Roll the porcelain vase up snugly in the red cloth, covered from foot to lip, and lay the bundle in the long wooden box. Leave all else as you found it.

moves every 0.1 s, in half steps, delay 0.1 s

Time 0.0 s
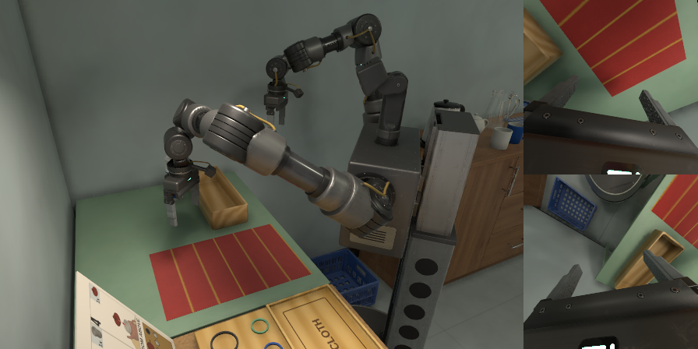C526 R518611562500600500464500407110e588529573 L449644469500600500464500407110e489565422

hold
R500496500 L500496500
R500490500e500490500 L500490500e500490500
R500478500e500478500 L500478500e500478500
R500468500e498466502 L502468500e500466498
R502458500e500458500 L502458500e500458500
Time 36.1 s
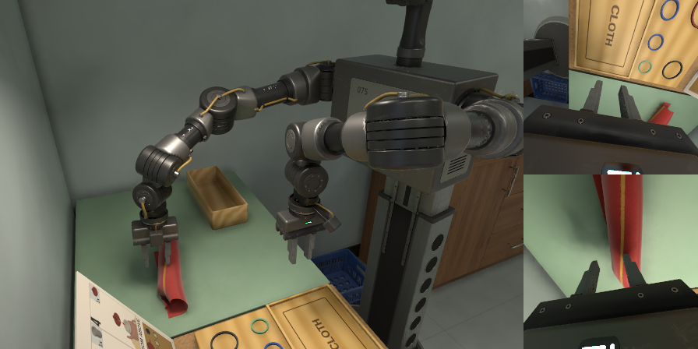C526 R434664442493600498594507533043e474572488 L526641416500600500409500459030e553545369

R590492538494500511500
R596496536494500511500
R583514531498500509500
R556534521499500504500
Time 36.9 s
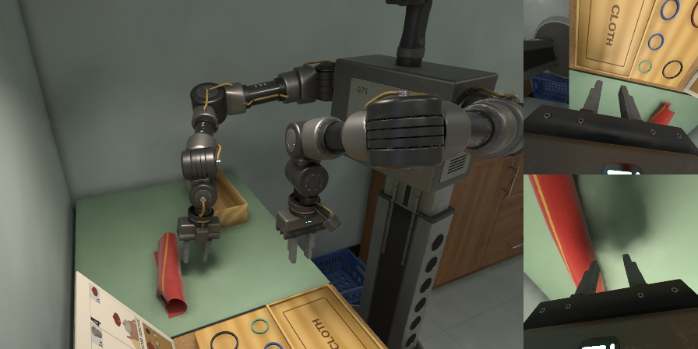C526 R457672451483598494593518533043e465574509 L526640416500600500409500459030e553545369

hold
hold
hold
R489500494
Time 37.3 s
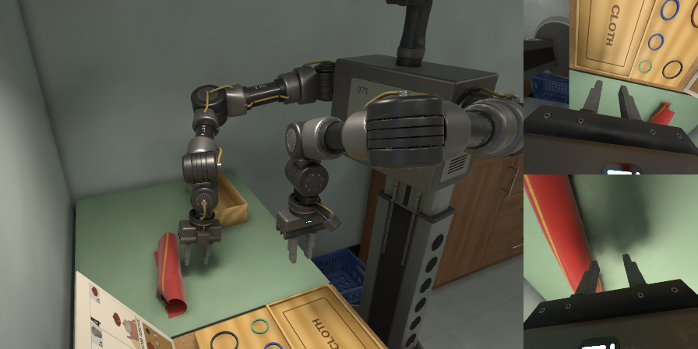C526 R457673451483598494593518533043e466576509 L527640416500600500409500459030e553545369

R475498489
R459490482
R446484479
R438484477
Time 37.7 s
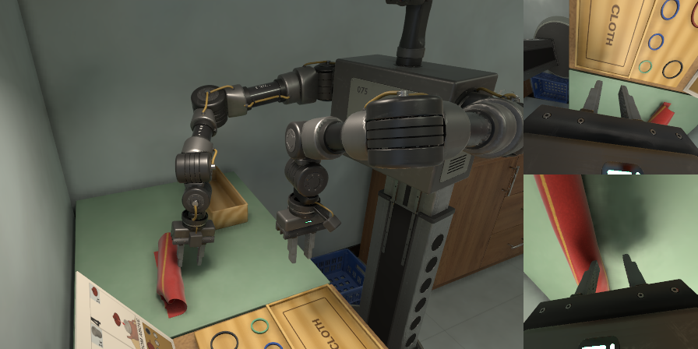C526 R450672448483598494593518533043e466575506 L527640416500600500409500459030e553545369

R436488477
R436494477500500500503
R436500479
R438508479
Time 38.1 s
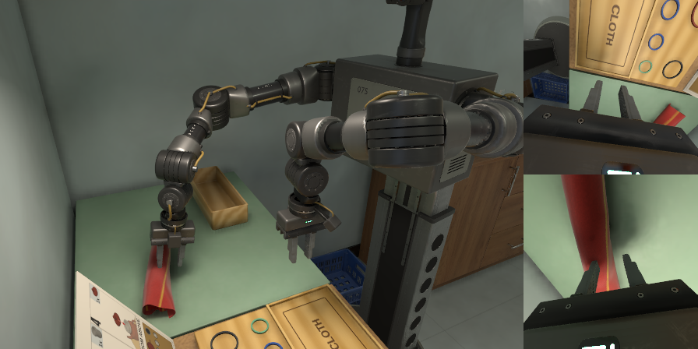C526 R439670444484598494593517533043e468575501 L527640416500600500409500459030e553545369

R442516480
R462516486
hold
hold
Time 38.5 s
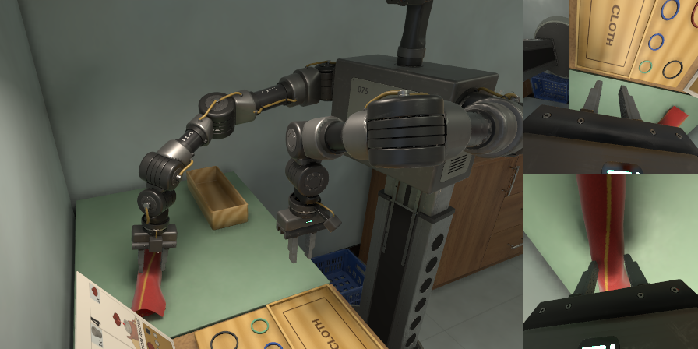C526 R429671441483598494593518532046e473577491 L527640416500600500409500459030e553545369

R505508503
hold
hold
hold
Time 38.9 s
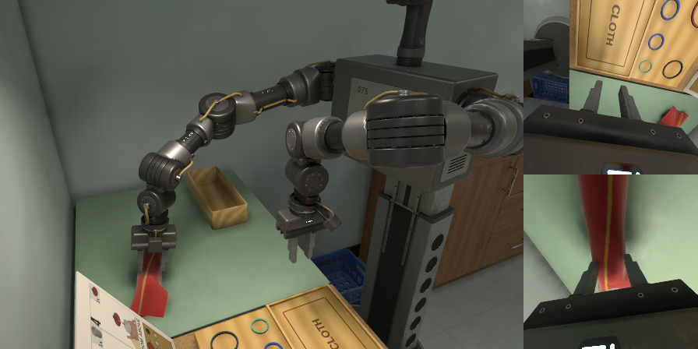C526 R429671441483598494593519532046e473578491 L527640416500600500409500459030e553545369

hold
hold
hold
R500500500500500500500
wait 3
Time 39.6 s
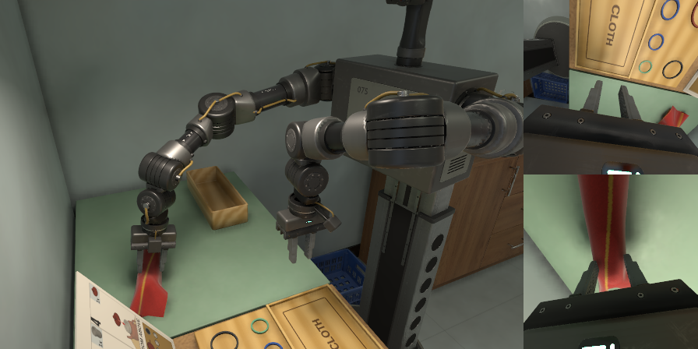C526 R428671441482598493593519532046e473577491 L527640416500600500409500459030e553545369

hold
R502502500500500500531
R500502500
hold
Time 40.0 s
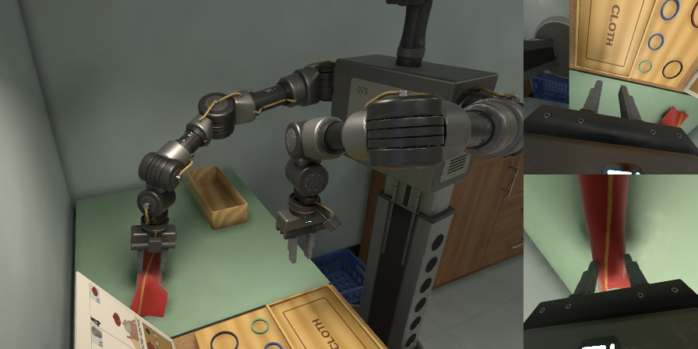C526 R429671441482598493593519532046e473577491 L527640416500600500409500459030e553545369

hold
hold
hold
R500504502502502500500
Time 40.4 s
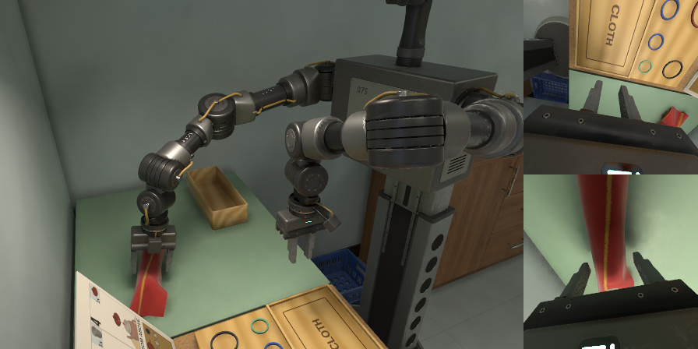C526 R429671441482598493593519532077e473578491 L527640416500600500409500459030e553545369

R497522503502510498500
R495542503501518496500
R493550504501524496500
R490542502502522498500
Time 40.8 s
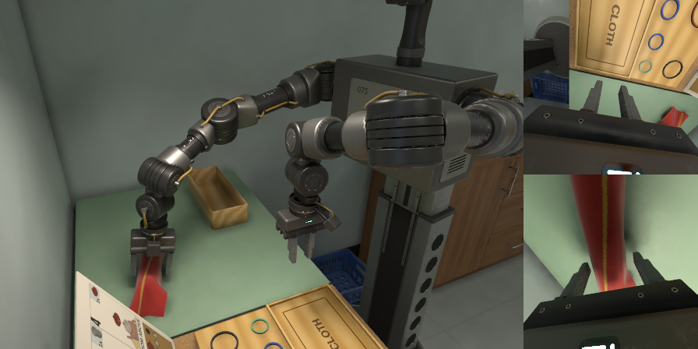C526 R428675441484599495595517527077e476582487 L527640416500600500409500459030e553545369

R494522499
R497504497500504502500
hold
R498500502500500500460
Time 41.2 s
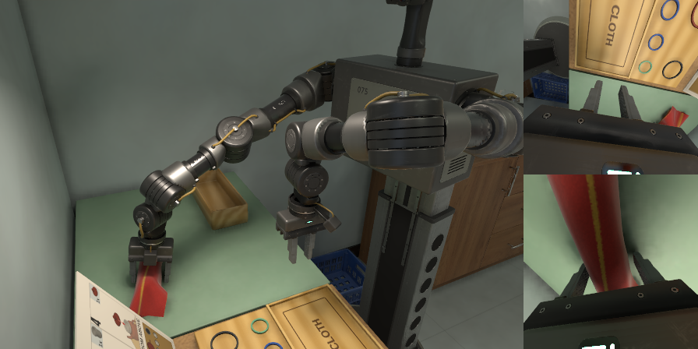C526 R427680441484599498597516517077e485590477 L527640416500600500409500459030e553545369

R498500500500500500460
R500500498500500500460
hold
R502500500500500500460
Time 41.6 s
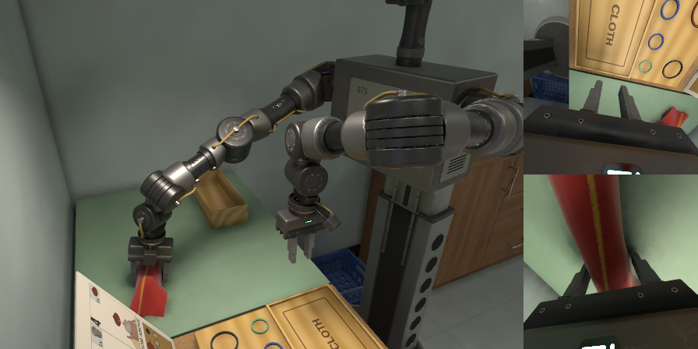C526 R426680441484599498597516517063e485590477 L526640416500600500409500459030e553545369

R500500502500500500490
R500500502500500500490
R500500500500500500490
hold
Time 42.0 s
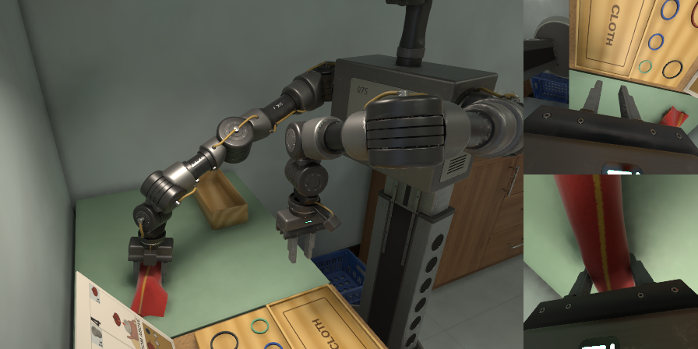C526 R427680442484599498597516517057e485590477 L527640416500600500409500459030e553545369

hold
hold
hold
R502476508e459464538
R505446511500498500500e431434568
